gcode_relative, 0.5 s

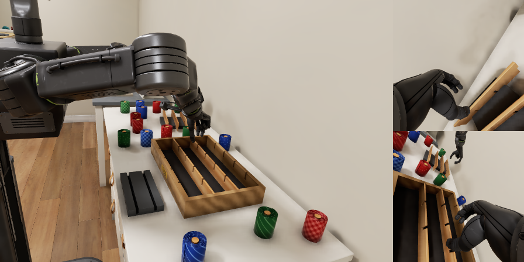R 528 -72 147, 13 -3 -99, 70 71 7, 42, tips 13 12 104, 19 66 105, 5 66 105, -9 33 56, -18 33 50. L 705 414 115, 4 26 -97, -99 15 0, 37, tips 12 -14 104, 20 -64 105, 5 -64 105, -8 -34 55, -18 -33 50. Base. Camera 204 -827 488, 36 86 -36, 93 -36 9

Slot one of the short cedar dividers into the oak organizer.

T1 G91 G1 X0.4 Y0.3 Z-0.2
T2 G91 G1 X-0.6 Y0.5 Z-59.4 A0.0 B0.0 C0.0 S25.1
T2 M100 (thumb) -0.8 -5.5 -0.1
T2 M100 (index) 0.0 8.8 0.0
T2 M100 (middle) 0.1 6.6 -0.6
